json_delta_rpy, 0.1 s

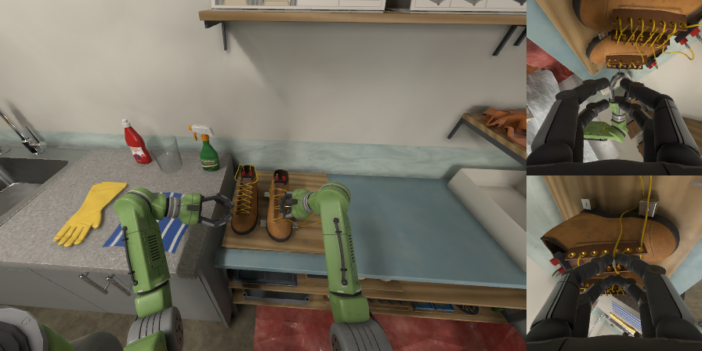R 588 -47 156, 52 38 -76, -83 3 -55, 0, tips 18 -8 147, 18 8 147, -18 6 146, -18 -5 146. L 512 153 208, 34 -83 -45, 83 3 56, 14, tips 18 15 147, 18 -15 147, -18 -15 146, -18 15 147. Base. Camera 115 15 728, 74 4 -67, 6 -100 1

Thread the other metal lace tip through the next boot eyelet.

{"right": {"position": {"x": -2.3, "y": 9.4, "z": -3.7}, "rotation": {"roll": -1.0, "pitch": -0.3, "yaw": 0.8}}}
